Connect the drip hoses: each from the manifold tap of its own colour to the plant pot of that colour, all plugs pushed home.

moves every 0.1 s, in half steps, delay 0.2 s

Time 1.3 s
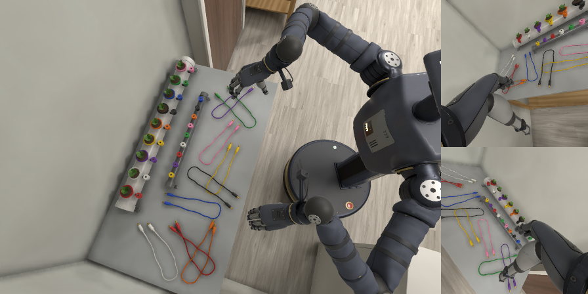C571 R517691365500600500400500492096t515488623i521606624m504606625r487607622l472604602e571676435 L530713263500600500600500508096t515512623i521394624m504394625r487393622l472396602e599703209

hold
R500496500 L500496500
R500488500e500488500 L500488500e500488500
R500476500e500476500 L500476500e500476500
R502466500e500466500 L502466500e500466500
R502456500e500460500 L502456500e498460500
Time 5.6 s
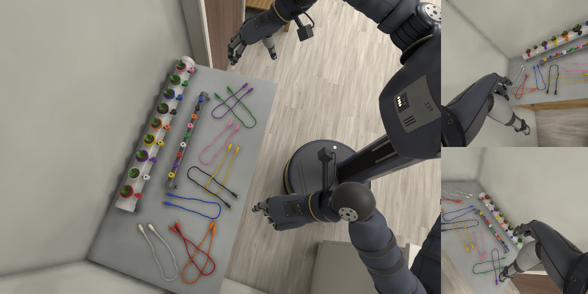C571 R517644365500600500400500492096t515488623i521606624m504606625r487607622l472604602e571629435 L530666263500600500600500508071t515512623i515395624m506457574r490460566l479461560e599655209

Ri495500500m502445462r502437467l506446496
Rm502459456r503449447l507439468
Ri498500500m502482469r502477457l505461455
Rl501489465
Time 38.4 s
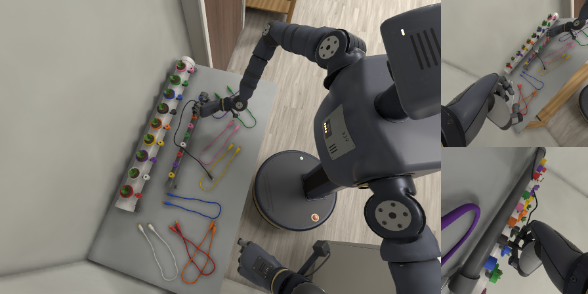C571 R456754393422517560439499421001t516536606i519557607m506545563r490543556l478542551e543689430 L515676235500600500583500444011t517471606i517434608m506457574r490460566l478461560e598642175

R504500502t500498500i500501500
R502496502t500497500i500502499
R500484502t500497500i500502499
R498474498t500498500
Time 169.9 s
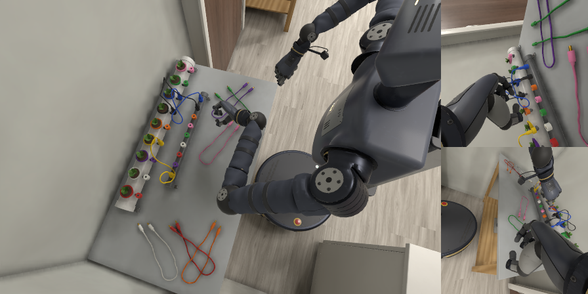C571 R562741411500600500429500429011t518528607i518566608m506544574r490541566l479539560e640650450 L483738363419555480524500403011t518472607i518435608m506456575r490460566l478461559e501701275

L519506477498468500500
L517504481498474500500
L513504485500482500500
L510504490500490500500
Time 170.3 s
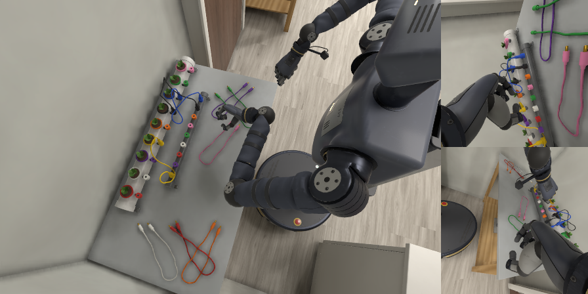C571 R562741411500600500429500429011t518528607i518566608m506544574r490541566l479539560e640650450 L488739358426555461547500412011t518472607i518435608m506456575r490460566l478461559e507706281

hold
L502500498500498500500
hold
hold
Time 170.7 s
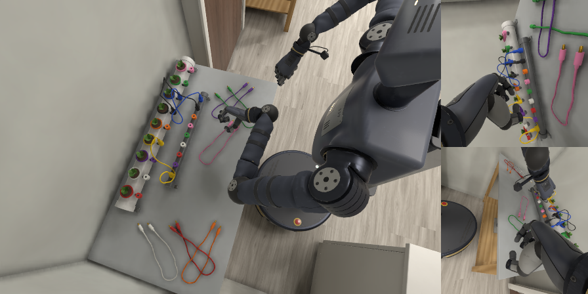C571 R562741411500600500429500430011t518528607i518566608m506544574r490541566l479539560e640650450 L489739356429555456553500415011t518472607i518435608m506456575r490460566l478461559e508708281

hold
B500500497
B500500487
B500500473
B500500458
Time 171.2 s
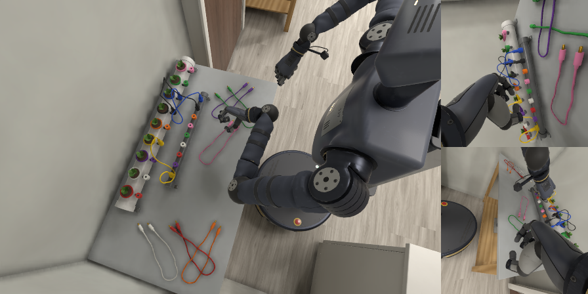C571 R562741411500600500429500430011t518528607i518566608m506544574r490541566l479539560e642650450 L490739356429555456553500415011t518472607i518435608m506456575r490460566l478461559e508708283

R504500502 L502498504 B500500446
B500500437
B500500430
B500500426
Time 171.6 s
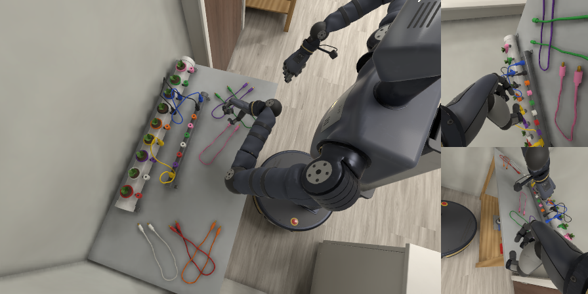C571 R576741416500600500420500440011t518528607i518566608m506544574r490541566l479539560e662650442 L496739371424555466541500409011t518472607i518435608m506456575r490460566l478461559e504708297

B500500425
L502500500 B500500427
B500500431
B500500438
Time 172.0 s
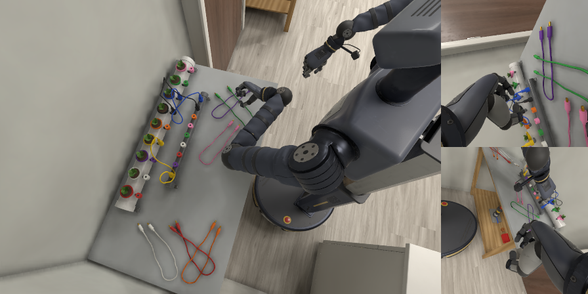C571 R598741419500600500409500459011t518528607i518566608m506544574r490541566l479539560e688650426 L511739393418555483520500402011t518472607i518435608m506456575r490460566l478461559e503708319

B500500448
L498500498 B500500460
B500500474
L496500498 B500500488
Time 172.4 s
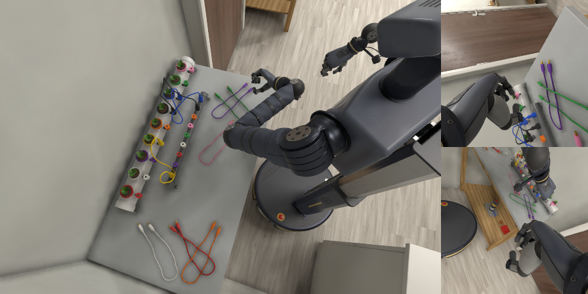C571 R617741418500600500403500475011t518528607i518566608m506544574r490541566l479539560e705650411 L526739407417555497503500400011t518472607i518435608m506456575r490460566l478461559e505708335

R496500500 L496500498
hold
hold
hold
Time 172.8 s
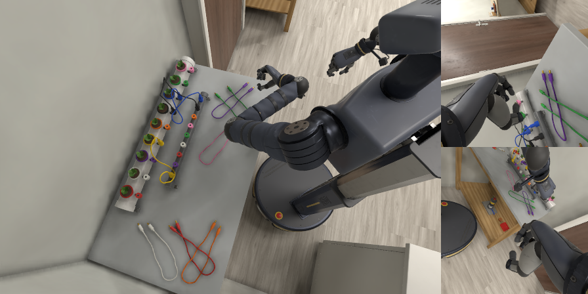C571 R620741418500600500402500479011t518528607i518566608m506544574r490541566l479539560e707650409 L529739410417555500500500400011t518472607i518435608m506456575r490460566l478461559e505708337

hold
L492502502500494494500
L484504507499488486500
L478506509501482478500
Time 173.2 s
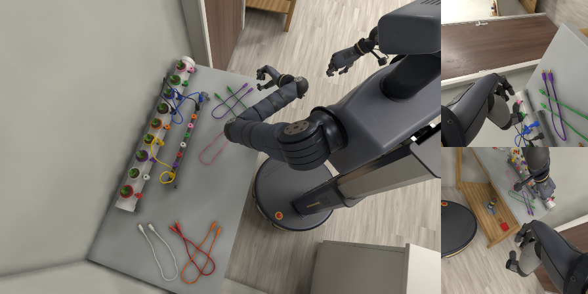C571 R620741418500600500402500478011t518528607i518566608m506544574r490541566l479539560e707650409 L529739410417556500500500400011t518472607i518435608m506456575r490460566l478461559e505708337

L476506509503478474500
L476508509503476474500
L476508509505474474500
L476506509507472476500
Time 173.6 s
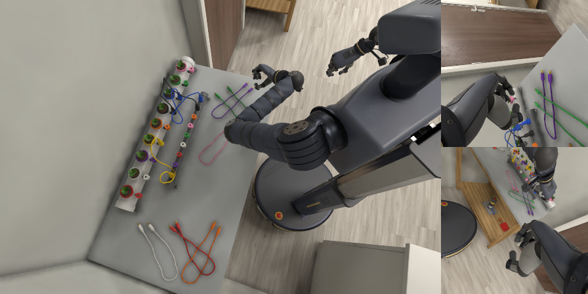C571 R619741418500600500402500478011t518528607i518566608m506544574r490541566l479539560e707650409 L524741411428569490514500401011t518472607i518435608m506456575r490460566l478461559e505709336

L476508509507472476500
L478508509507470478500
L478506509507470480500
L480506507509470482500
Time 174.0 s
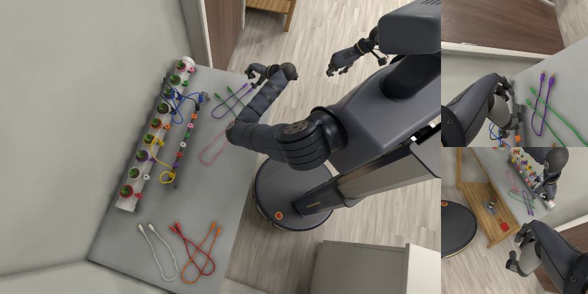C571 R619741418500600500402500478011t518528607i518566608m506544574r490541566l479539560e707650409 L520743413445581480534500406011t518472607i518435608m506456575r490460566l478461559e507710335

L480508507509468484500e506502504
L480508507511468486500
L478506509511468486500
L480508507511466486500
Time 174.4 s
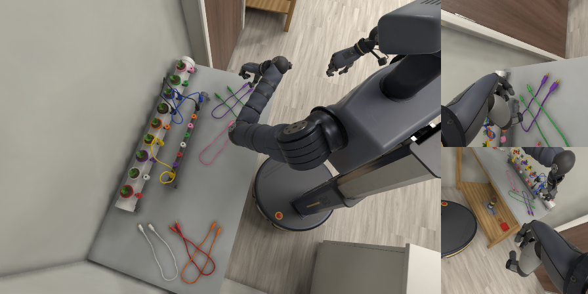C571 R620741418500600500402500478011t518528607i518566608m506544574r490541566l479539560e707650409 L516745414462589475555500417011t518472607i518435608m506456575r490460566l478461559e509711336

L482508507512466488500
L482508507512466490500
L482508507512466492500
L482508505510466494500
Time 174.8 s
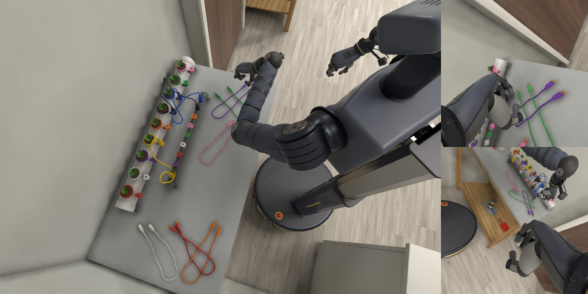C571 R619741418500600500402500478011t518528607i518566608m506544574r490541566l479539560e707650409 L513747416478594475574500433011t518472607i518435608m506456575r490460566l478461559e513712337

L484508505510466494500
L484508507512466494500
L484508507512464496500
L484508507512464498500
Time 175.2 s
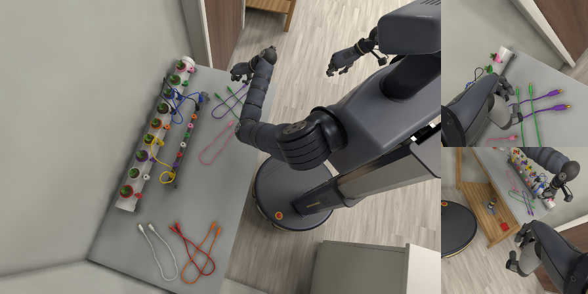C571 R619741418500600500402500478011t518528607i518566608m506544574r490541566l479539560e707650409 L510749417489597478589500454011t518472607i518435608m506456575r490460566l478461559e517713339

L486510505510464498500
L486510505510464498500
L486510505510464498500
L486508505510464500500e511492518
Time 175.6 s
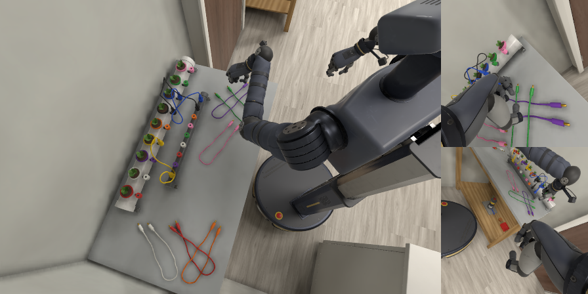C571 R619741418500600500402500478011t518528607i518566608m506544574r490541566l479539560e707650409 L507751419497599484598500479011t518472607i518435608m506456575r490460566l478461559e521713342

L488508506508464500500e509488520
L488510506508464502500e505486522
L490512504508464502500e499484522
L490510504508464502500e497482522
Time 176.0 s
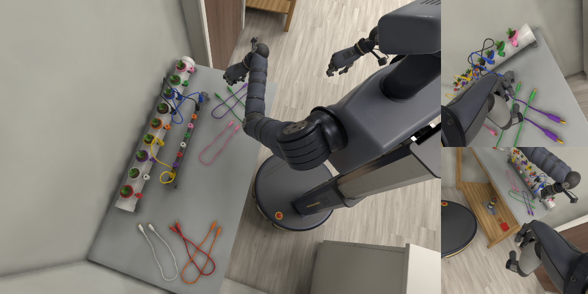C571 R619741418500600500402500478011t518528607i518566608m506544574r490541566l479539560e707650409 L504753420501600491600500506011t518472607i518435608m506456575r490460566l478461559e523711346

L490510504506464502500e497480524
L490510504506464502500e497478526
L490512504506464502500e499476526
L490516504506472502500e499480522
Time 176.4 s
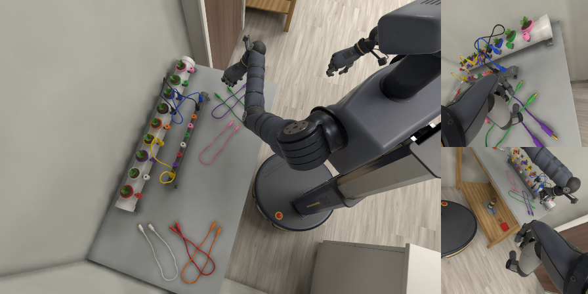C571 R619741418500600500402500478011t518528607i518566608m506544574r490541566l479539560e707650409 L502756421501600496595500532011t518472607i518435608m506456575r490460566l478461559e522707351

L488520504504480502500e501482518
L490522502e501488514
L494520502e498492508
L498514500500500500500e494496504
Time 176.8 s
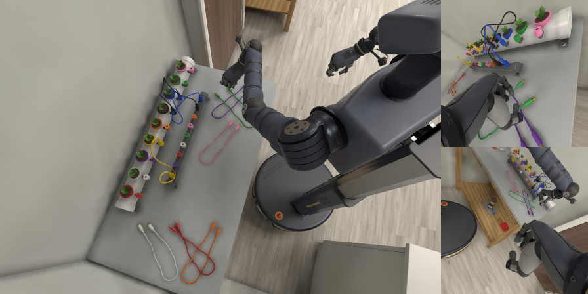C571 R619741418500600500402500478011t518528607i518566608m506544574r490541566l479539560e707650409 L500760422500600500587500550011t518472607i518435608m506456575r490460566l478461559e522703355

L498506500e494496504
L498502500
hold
hold
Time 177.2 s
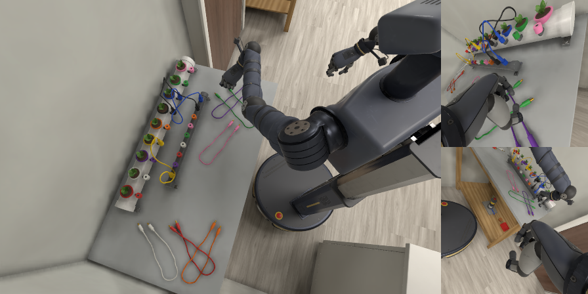C571 R619741418500600500402500478011t518528607i518566608m506544574r490541566l479539560e707650409 L499762423500600500586500550011t518472607i518435608m506456575r490460566l478461559e522702356

L500524496500498500500e500498502
L500546494e502494506
L500552494500498500500e504492510
L500546498e509488514
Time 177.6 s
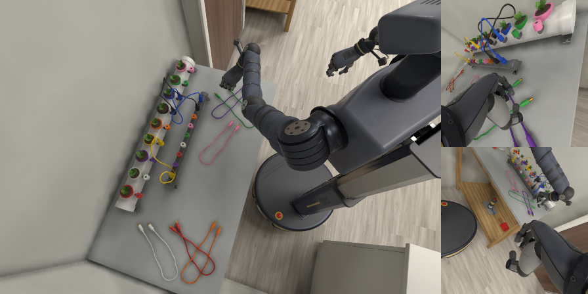C571 R619741418500600500402500478011t518528607i518566608m506544574r490541566l479539560e707650409 L499767422500600500586500551011t518472607i518435608m506456575r490460566l478461559e522701356

L500538500e511488516
L500528502e511488516
L500520500
L500512500
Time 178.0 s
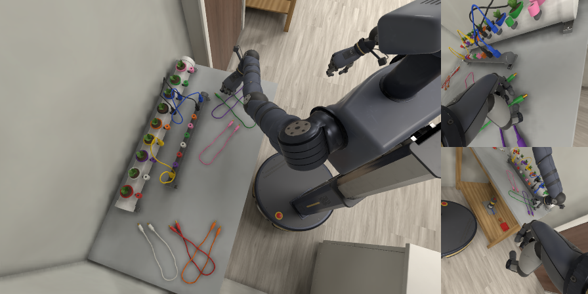C571 R620741418500600500402500478011t518528607i518566608m506544574r490541566l479539560e707650409 L499776422500600500586500551011t518472607i518435608m506456575r490460566l478461559e524699360

L500504500
hold
Lt500496500i500504500
Lt500495500i500505500
Li500505500
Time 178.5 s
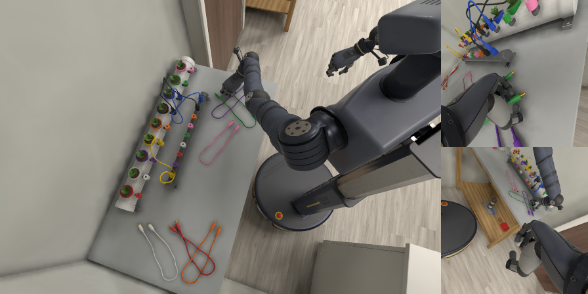C571 R619741418500600500402500478011t518528607i518566608m506544574r490541566l479539560e707650409 L499777422500600500586500551011t518471607i518435608m506456575r490460566l478461559e525698360

Lt500497500i501505500
Li501505500
Lt500503499i500501499
Lt501495496i501506496m500500498r500500499l501500499
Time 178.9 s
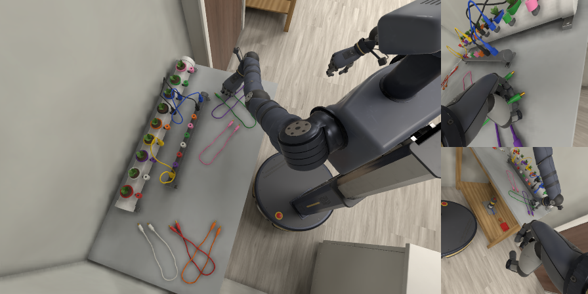C571 R619741418500600500402500478011t518528607i518566608m506544574r490541566l479539560e707650409 L499777422500600500586500551003t518467607i518441608m506456574r490460566l478461559e525698360

Lt501487492i502512492m500500497r500500497l501500497
Lt502482490i503515490m500500497
Lt502484492m500500497r500500497
Lt502484492i504516491m500500497r500500497l501500498
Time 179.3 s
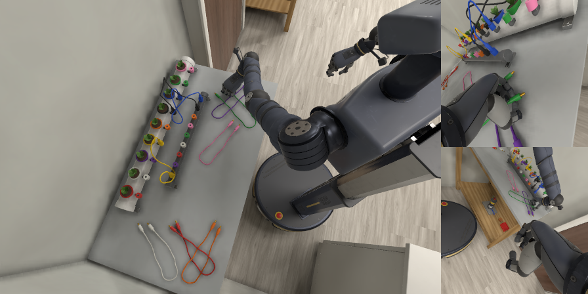C571 R619741418500600500402500478011t518528607i518566608m506544574r490541566l479539560e707650409 L499777422500600500586500551001t518465605i519443606m506456572r490460564l479461557e525698360

Lm500500497l501499498
Li503517491m500500497r500500497l500500498
Lm500500497r500500497l500500498
hold
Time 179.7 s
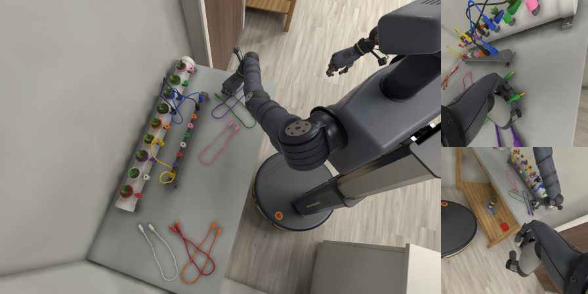C571 R619741418500600500402500478011t518528607i518566608m506544574r490541566l479539560e707650409 L499777422500600500586500551000t518464605i518443607m507456569r490460561l479460555e525698360

L500490500i504517489m500500497r500499498l500499498
L500478500e476500489
L498468496498508500500e459504482
L498462496498518498500m500499498r500499499l500499499e453508472
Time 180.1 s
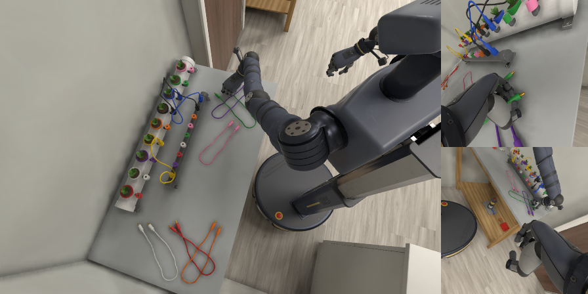C571 R620741418500600500402500478011t518528607i518566608m506544574r490541566l479539560e707650409 L499776422500600500586500551000t518465605i518443608m507456565r490460558l479460552e523699359

L500462494498526496500
L498462494496532498500
L498464492494536498500r499499499l500499499
L500464490496538498500
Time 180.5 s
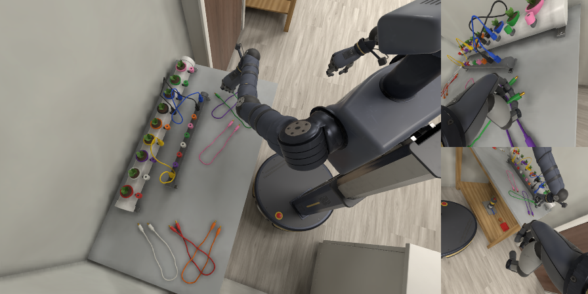C571 R619741418500600500402500478011t518528607i518566608m506544574r490541566l479539560e707650409 L499768421501600499592500538000t518465605i518443608m507455563r490459557l478459551e513701353

L500462490496538498500
L498462488494536500500i504517488r500498499
L498460488494536500500
L499462486494538500500e455484472
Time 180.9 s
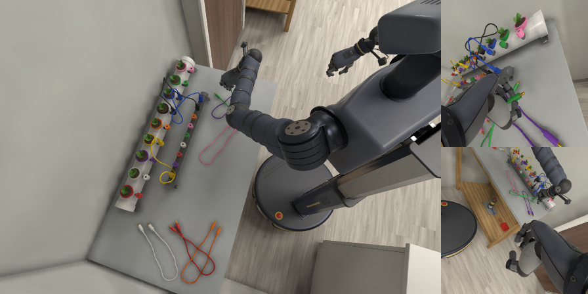C571 R619741418500600500402500478011t518528607i518566608m506544574r490541566l479539560e707650409 L499760419501600495599500512000t518465605i518443608m507455563r490458556l478458551e504701346

L497462484494538500500e453482474
L497460482494536500500e457482474
L497460482494536500500
L497458482492536500500
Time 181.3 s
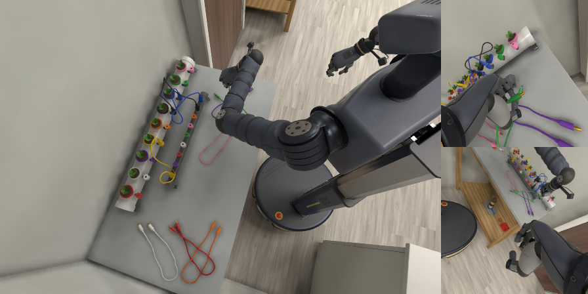C571 R620741418500600500402500478011t518528607i518566608m506544574r490541566l479539560e707651409 L498752416498600491599500484001t518465605i519443607m507455563r490457556l478458551e494697340

L499458482492536502500
L499456484494536502500
L497456484492536504500
L497454484492536504500
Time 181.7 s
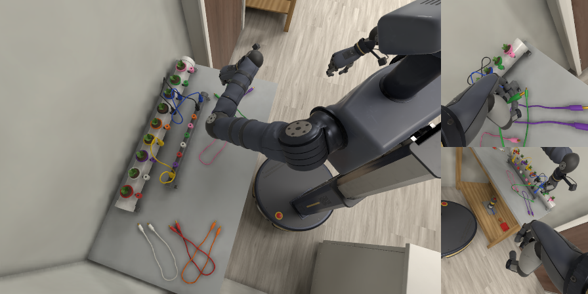C571 R619741418500600500402500478011t518528607i518566608m506544574r490541566l479539560e707650409 L498742412494599487591500458001t518465605i519443607m507455563r490457556l478458551e487693334

L497452484492536504500
L499450484492536504500e467464481
L499448486492534506500e467460483
L499448486492534506500
